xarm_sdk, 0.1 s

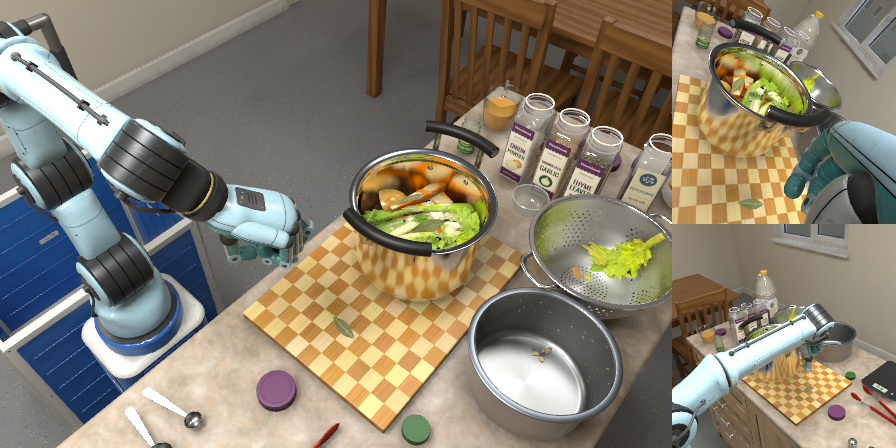R 669 109 233, 0 0 -100, 57 82 0, 19, tips 20 29 128, 20 80 129, 7 52 89, -12 48 79, -25 46 71. Camera 1096 -192 888, -46 47 -75, 73 68 -2
arm.set_servo_cartesian([668.9, 109.4, 233.2, -179.8, 0.1, 145.0])
arm.set_gripper_position(145)
arm.move_thumb(19.6, 28.6, 128.1)
arm.move_index(20.3, 80.0, 129.3)
arm.move_middle(7.4, 51.7, 88.5)
arm.move_ring(-11.8, 47.8, 78.6)
arm.move_little(-25.2, 46.4, 70.7)

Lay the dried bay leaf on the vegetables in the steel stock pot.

arm.set_servo_cartesian([692.6, 124.1, 185.1, -179.8, 0.1, 156.0])
arm.set_gripper_position(118)
arm.move_thumb(19.6, 29.6, 128.1)
arm.move_index(20.3, 80.0, 130.3)
arm.move_middle(7.4, 52.7, 88.5)
arm.move_ring(-11.8, 48.7, 78.6)
arm.move_little(-25.2, 46.5, 71.7)
